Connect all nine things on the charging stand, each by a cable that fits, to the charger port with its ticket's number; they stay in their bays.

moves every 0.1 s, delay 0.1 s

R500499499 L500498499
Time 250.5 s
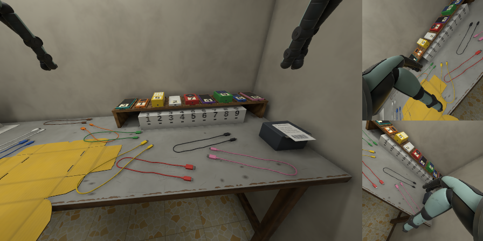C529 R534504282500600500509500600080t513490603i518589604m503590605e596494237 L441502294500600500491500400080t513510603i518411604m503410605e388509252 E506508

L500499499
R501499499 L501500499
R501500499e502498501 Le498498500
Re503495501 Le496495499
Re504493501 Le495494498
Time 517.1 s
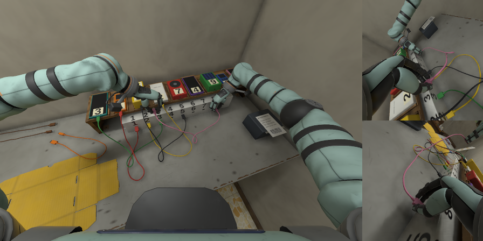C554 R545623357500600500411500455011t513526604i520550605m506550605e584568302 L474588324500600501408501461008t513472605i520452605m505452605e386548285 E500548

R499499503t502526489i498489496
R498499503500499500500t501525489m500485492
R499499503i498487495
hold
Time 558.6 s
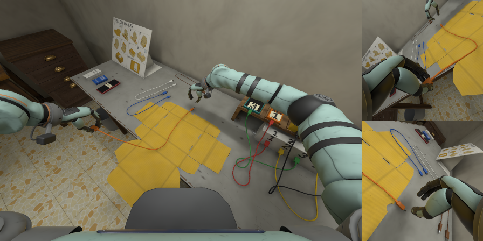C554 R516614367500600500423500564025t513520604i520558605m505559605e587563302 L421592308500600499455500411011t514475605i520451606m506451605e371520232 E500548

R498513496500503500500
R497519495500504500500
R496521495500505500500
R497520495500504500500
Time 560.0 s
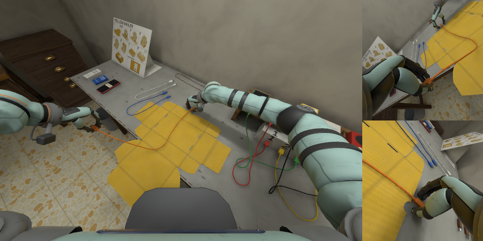C554 R514632365500600500429500571025t513520604i520558605m505559605e584572301 L421592308500600499455500411011t513475605i520451606m506451605e371520232 E500548

Ri500495500m500495500
R501499498t500504500i500494500m500495500
Ri500494500m500495500
Rt500503500i500494500m500495500
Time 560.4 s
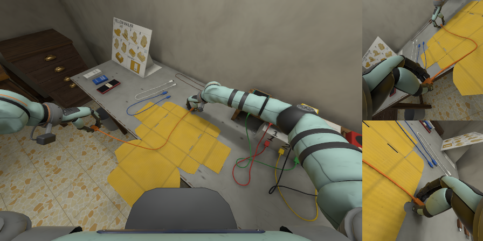C554 R514632365500600500429500571015t513525604i520553606m505554605e584572301 L421592308500600499455500411011t513475605i520451606m506451605e371520232 E500548

Rt500504500i500493499m500495500
Ri500493499m500495500
Rt500501500i500498499m500499500
Rt501508497i499496498m500497498
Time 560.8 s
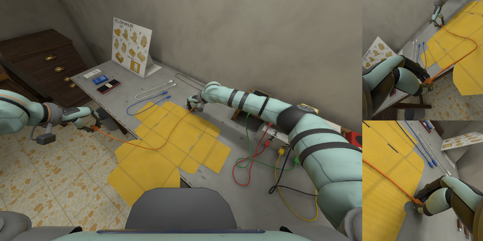C554 R514632365500600500429500571008t513527605i520547606m506549606e584572301 L421592308500600499455500411011t513475605i520451606m506451605e371520232 E500548

Rt502515494i498493497m499494496
Rt502520492i498491496m499492495
Rt502518493m499492496
Ri498490496
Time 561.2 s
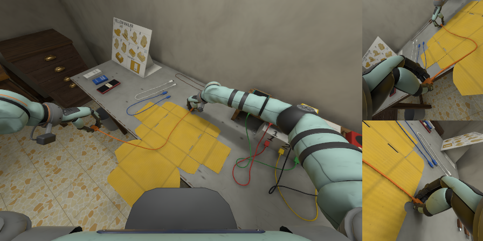C554 R514632365500600500429500571006t513529604i520547605m505548605e584572301 L421592308500600499455500411011t513475605i520451606m506451605e371520232 E500548

hold
hold
hold
hold
R500486499e501490503 L509494502500505500500
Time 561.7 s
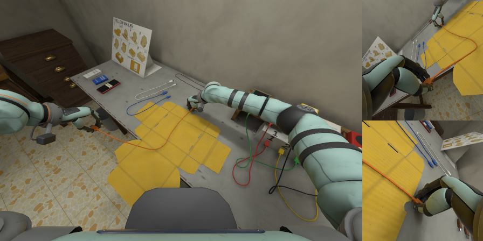C554 R514632365500600500429500571006t513529604i520547605m505548605e584572301 L421592308500600499455500411011t513475605i520451606m506451605e371520232 E500548

R500472497 L518489505501510500500
R501461492500497500500 L526485507501514500500
R502454485500494500500 L531483509500517500500
R503453479499492500500 L533482510500518500500
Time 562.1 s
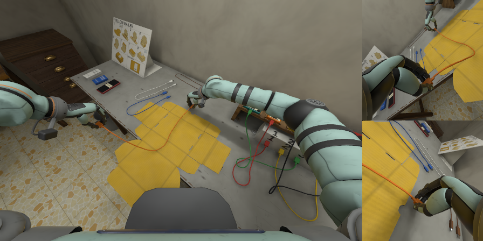C554 R514621363500600501428500570006t513529604i521547605m505548605e587566302 L428588310500600500443500418011t513475605i520451606m506451605e369525237 E500548

R503454477499491500500 L533482510500517500500
R504455475499491501500 L534483509500517500500
R505456474499490501500 L535483508501518500500
R507457472499490500500 L535484507501518500500
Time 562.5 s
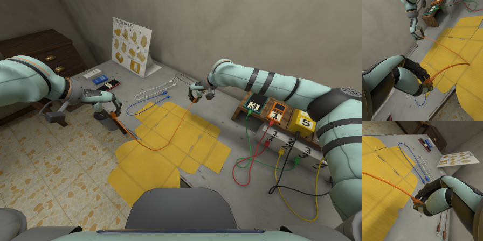C554 R515602354500600501420500560006t513529604i521547605m505548605e595555300 L443581315500600499423500436011t513475605i520451606m506451605e369537253 E500548

R510460468499490500500 L535485507500518500500
R514463466499489500500 L536486507500518500500
R517465465499489500500 L536486506501518499500
R518467464499490500500 L536486506501518499500
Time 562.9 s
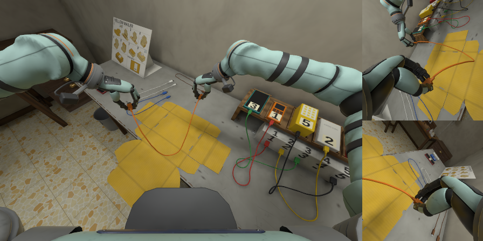C554 R520583338500600501411500545006t513529604i521547605m505548605e606543292 L460574319500600500407500464011t513475605i520451606m506451605e379544276 E500548

R517468465499490500500 L534487505500517500500
R514472470499491500500 L529488504500514500500
R511478476499493500500 L522490503501511500500
R506487486499496500500 L512494502
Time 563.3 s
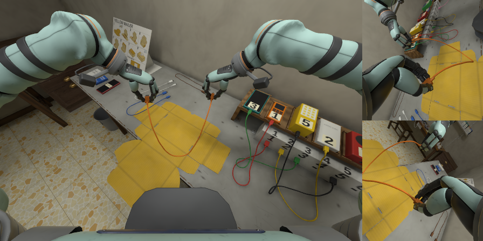C554 R526571326500600501406500534006t513529604i521547605m505548605e612538286 L472569322500600500401500485011t513475605i520451606m506451605e388545287 E500548

hold
L499499499500500499500
hold
hold
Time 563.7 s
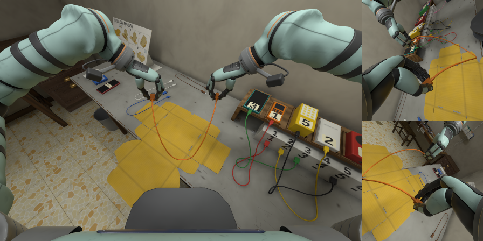C554 R528568323500600500405500530006t513529604i521547605m505548605e614536284 L476568323500600500400500490011t513475605i520451606m506451605e391545290 E500548

hold
hold
hold
hold
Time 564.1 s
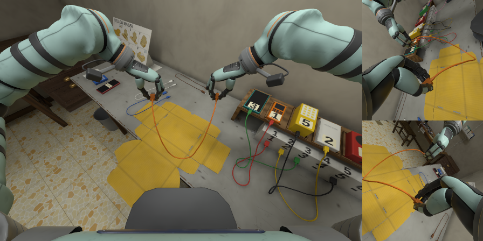C554 R528568323500600500405500530006t513529604i521547605m505548605e614536284 L476568323500600500400500490011t513475605i520451606m506451605e391545290 E500548

hold
hold
hold
hold
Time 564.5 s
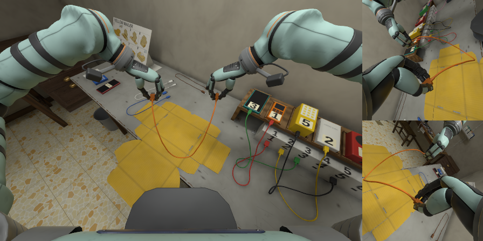C554 R528568323500600500405500530006t513529604i521547605m505548605e614536284 L476568323500600500400500490011t513475605i520451606m506451605e391545290 E500548

hold
B500499495
B499497484
B498494472
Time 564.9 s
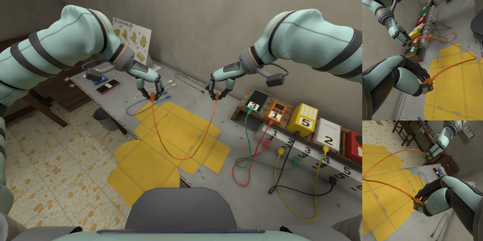C554 R528568323500600500405500530006t513529604i521547605m505548605e615536282 L476568323500600500400501490011t513475605i520451606m506451605e392545290 E500548

B498492461
B498490451
B497487442
B496486435
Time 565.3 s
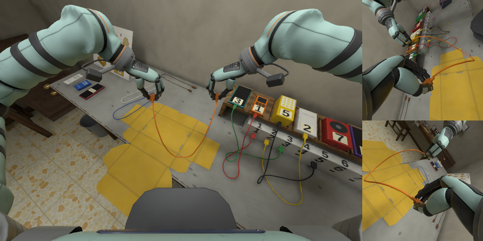C554 R528568323500600500405500530006t513529604i521547605m505548605e614536284 L476568322500600500400500490011t513475605i520451606m506451605e391545290 E500548

B496485429
B496485426
L500498498 B496485426
B496485427
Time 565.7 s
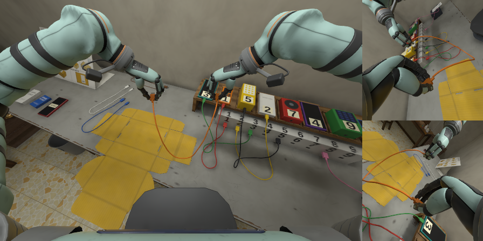C554 R528568323500600500405500530006t513529604i521547605m505548605e614536283 L476568322500600500400500490011t513475605i520451606m506451605e391545289 E500548

B496485430
B496486434
B496488441
B497489450
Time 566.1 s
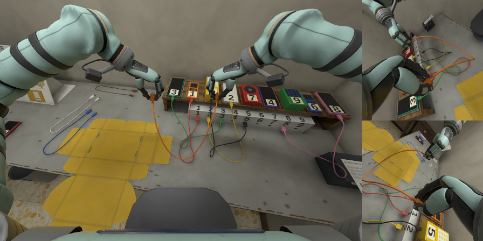C554 R528568323500600500405500530006t513529604i521547605m505548605e614536283 L476568322500600500400500490011t513475605i520451606m506451605e390545289 E500548

B498491460
B499494471
B499497483
Ri497489496 B500499492
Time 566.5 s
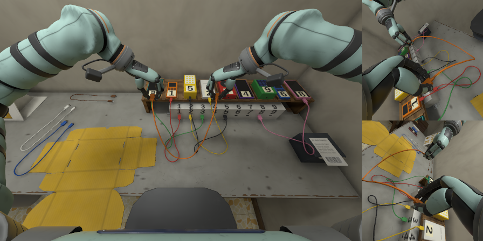C554 R528568323500600500405500530006t513529604i521547605m505548605e613536284 L475568323500600500400500490011t513475605i520451606m506451605e390545290 E500548

B501498491
B502496481
B503494469
B504492458
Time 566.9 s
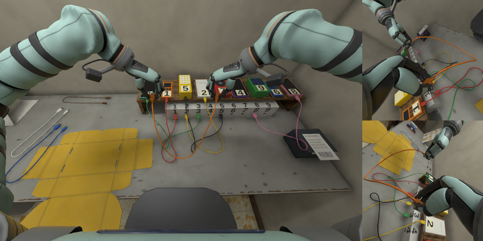C554 R528568323500600500405500530006t513529604i520547606m505548605e616536283 L476568323501600500400501490011t513475605i520451606m506451605e394545292 E500548

B505489448
B506487439
B507486433
B507486428
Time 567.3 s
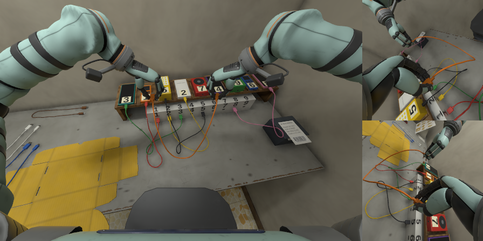C554 R528568323500600500405500530006t513529604i520547606m505548605e614536284 L476568323500600500400500490011t513475605i520451606m506451605e391545290 E500548

B507485426
B507485426
B506485427
B506486431
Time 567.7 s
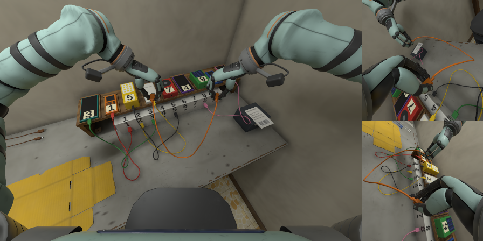C554 R528568323500600500405500530006t513529604i520547606m505548605e617536280 L476568322500600500400500490011t513475605i520451606m506451605e394545293 E500548

B506488438
B505489445
B504491455
B504493466
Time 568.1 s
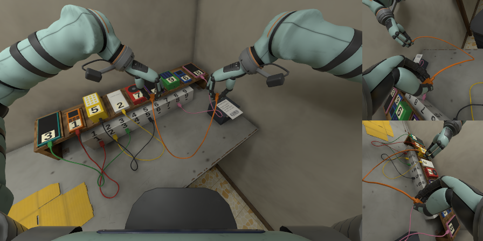C554 R528568323500600500405500530006t513529604i520547606m505548605e613536283 L476568322500600500400500490011t513475605i520451606m506451605e390545289 E500548

B503495478
B501498490
Lt501479493i498512495
hold
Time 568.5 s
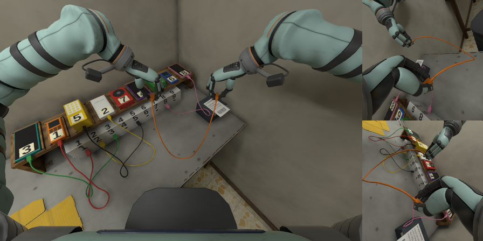C554 R528569323500600500405500530006t513529604i520547606m505548605e613536283 L475568322500600500400500490011t513475605i520451606m506451605e390545289 E500548

hold
hold
Lt502477492i498510496
hold
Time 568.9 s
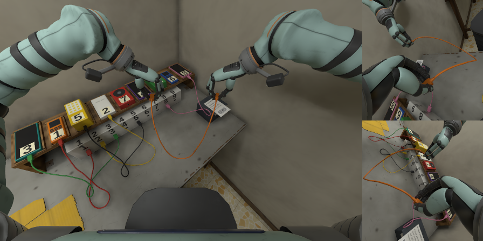C554 R528568323500600500405500530006t513529604i520547606m505548605e614536284 L476568323500600500400500490011t513476605i521452605m506451605e391545290 E500548

hold
hold
hold
R499502498500496500500 L505505505500497500500
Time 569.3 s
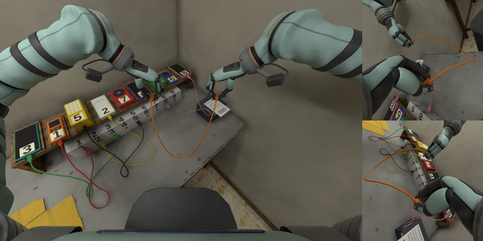C554 R528568323500600500405500530006t513529604i520547606m505548605e614536284 L476568322500600500400500490011t513476605i521452605m506451605e391545290 E500548

R499505497500491500500 L511513512500493500500
R500508497500487500500 L516520518500490500500
R500510497500484500500 L518524522500488500500
R499511497500483500500 L519525523501487500500
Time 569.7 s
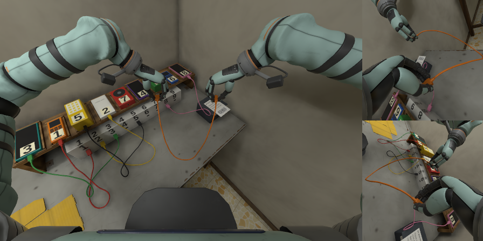C554 R528572322500600500401500515006t513529604i520547606m505548605e613540286 L481575329500600499402500479011t513476605i521452605m506451605e396549294 E500548

R498510496500483500500 L520525523501487500500t503477492i497509496
R498510495500483500500 L519525523501487500500
R499511496500483500500 L519525523501487499500
R499511496500484500500 L520525522501487499500
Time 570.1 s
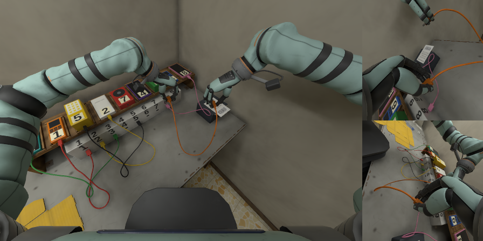C554 R527576321500600500400500492006t513529604i520547606m505548605e611544288 L488586339500600499407499462011t513476605i521452605m506452605e403553298 E500548

R498510496500484500500 L520525523501487500500
R498510496500483499500 L519526523502488500500
R499511496500483499500 L518527521502489500500
R498511496500483500500 L517528520501491500500
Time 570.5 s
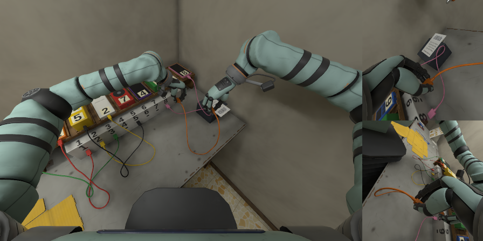C554 R526582320500600500406500466006t513529604i520547606m505548605e607549291 L497598350500600499416500445011t513476605i521452605m506452605e413560302 E500548

R498510496500484500500 L516528519501493500500
R499508497501486500500 L513524515501495499500
R499506497501489500500 L509519511501497499500
L505511505
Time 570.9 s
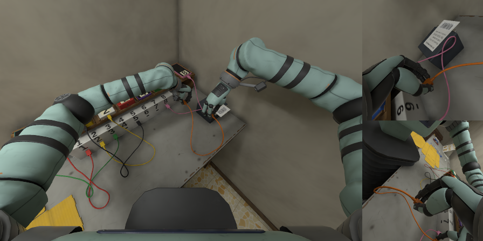C554 R526587319500600500417500444006t513529604i520547606m505548605e603553294 L504610358500600499423500437011t513476605i521452605m506452605e424566304 E500548

R499499498500499499500 L501502500501499500500
hold
R499499499500500500500 L499498499501500500500
hold
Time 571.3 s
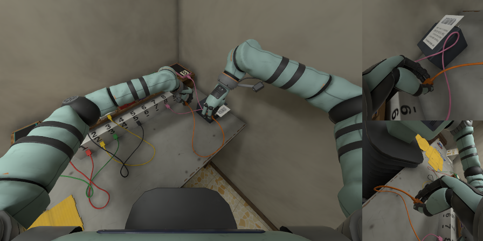C554 R526588318500600500420500440006t513529604i520547606m505548605e602553295 L505613360500600500424500435011t513476605i521452605m506452605e426568304 E500548

L499499500
R500498499 L495503504500501500500
L490507508500502500500t504476492
L486511513500504500500
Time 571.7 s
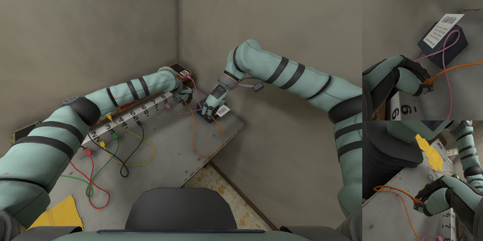C554 R526588318500600500420500440006t513529604i520547606m505548605e602553295 L504615362500600500423500436011t513476605i521452605m506452605e426569304 E500548

L483514515500504500500
L483513515501503500500
L485511513501503500500
L489508509
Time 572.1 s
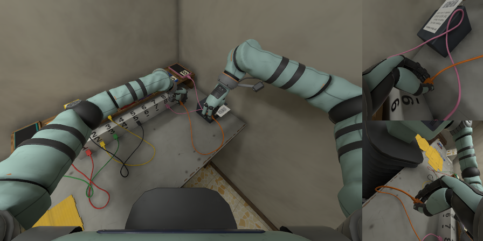C554 R526588318500600500420500440006t513529604i520547606m505548605e602553295 L498620368500600500420500440011t515475605i521451605m506452605e427571303 E500548

L493504505t501477492i497511496
L496502503
L497501502
L498500501
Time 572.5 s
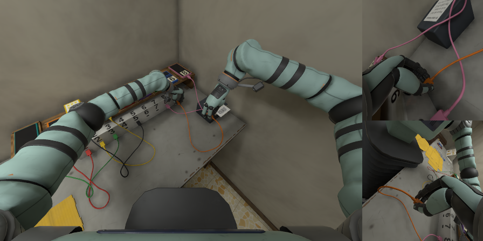C554 R526588318500600500420500440006t513529604i520547606m505548605e602553295 L494624371500600500419500442011t515475605i520451605m506452605e428573303 E500548

hold
L499498499
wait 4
L500498499
L499498501
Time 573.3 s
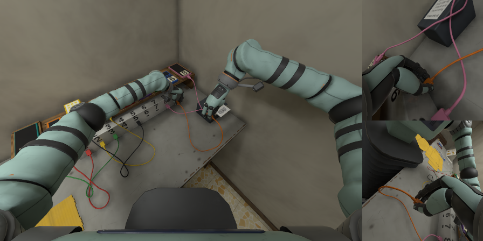C554 R526588318500600500420500440006t513529604i520547606m505548605e602553295 L494624372500600501419500441011t515475605i520451605m506452605e428573303 E500548

L497498502t500477491m498510495
L497498500
L496498499
hold
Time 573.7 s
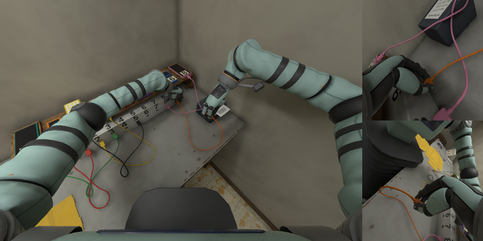C554 R526588318500600500420500440006t513529604i520547606m505548605e602553295 L493624373500600500419500442011t514475605i520451605m505451605e428573303 E500548

L496499500t500478492m500510496
L496499500
hold
Lm499511494
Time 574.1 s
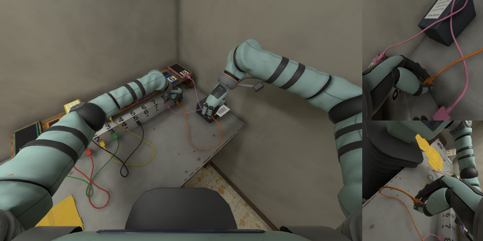C554 R526588318500600500420500440006t513529604i520547606m505548605e602553295 L493624373500600500419500442011t514475605i520451605m506451606e428573303 E500548

hold
L497499501500500500500t501475491i498513495m498513493
L496499501t501473489i497514494m498514493
L495499502500501500500
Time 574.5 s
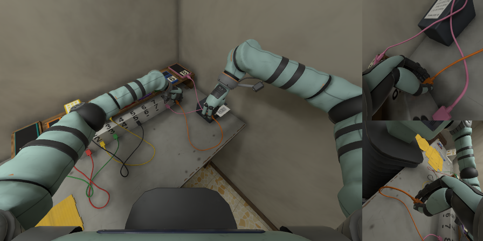C554 R526588319500600500420500440006t513529604i520547606m505548605e602553295 L493624373500600500419500442011t514475605i521451605m505451605e428573303 E500548

L494499503t501472488i497513494m500513493
L493499504i498514493m501512494
hold
L494500504i496513495
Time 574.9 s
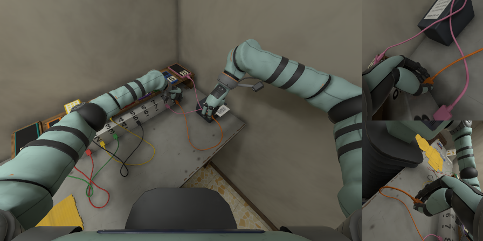C554 R526588319500600500420500440006t513529604i520547606m505548605e601553296 L492624373500600500418500443011t514475605i522451605m504451605e428573304 E500548

hold
hold
Lt498474489i497515494m500514493
L497499501t497476490m500512494
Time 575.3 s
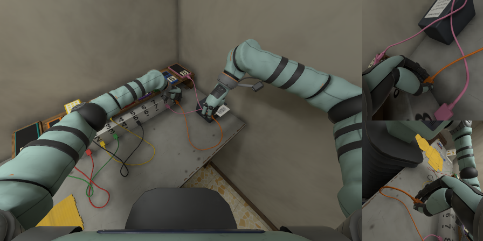C554 R526588319500600500420500440006t513529604i520547606m505548605e602553295 L492624374500600500418500443011t516474605i520450606m504451605e429573303 E500548

L499499498t496477491i498515494
Rt501517494i498488495m500493497 L501499497t495478491i497514494m500511495
L502499497500499500500t496478492i497513495m501510495
L503498496i497511496m501510496
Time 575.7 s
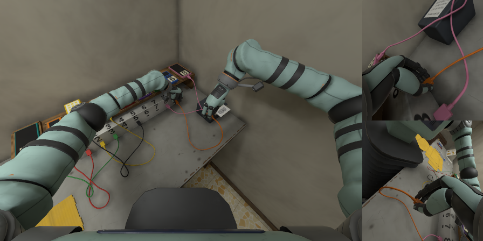C554 R526588318500600500420500440006t512529604i520546605m506548605e602553295 L493624373500600500419500442011t513475605i520452605m504451605e429573303 E500548

L505498495
L505498496
Lm499511494
Rt504517493 Lt502477492i499509496m499512494
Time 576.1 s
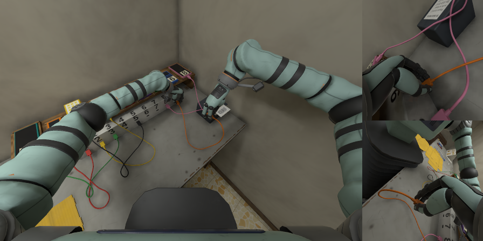C554 R526588318500600500420500440006t511529604i521546605m506548605e602553295 L494624372500600500419500442011t510475605i519453605m505450606e429573303 E500548

Lt503478492
Lt504478492
hold
L499499498500499500500
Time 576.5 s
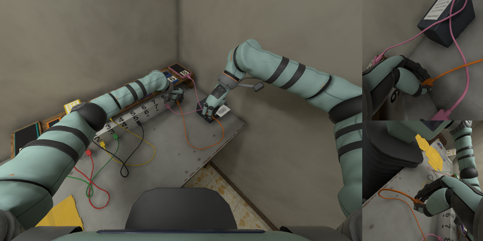C554 R526588318500600500420500440005t512529604i521546605m506548605e602553295 L494624372500600500419500442011t510475605i521453605m505450606e429573303 E500548

L499498498500495500500
L499497498500491500500
L499496498501489500500
Rt505517494 L499496498501489500500
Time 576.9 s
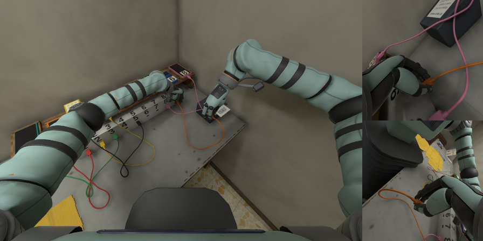C554 R526588318500600500420500440005t512529604i521546605m506548605e602553295 L494624372500600500425500434011t511475605i521453605m505450606e428573303 E500548

L499498498500493500500
Lt504478493m499513494
hold
hold
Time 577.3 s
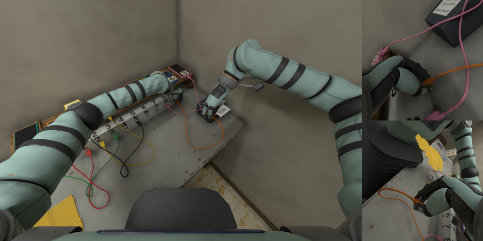C554 R526588318500600500420500440006t513528604i521546605m506548605e602553295 L494624372500600500431500428012t511476605i521453605m505450606e426572303 E500548

L500497499
hold
L500498499
hold
L498498501
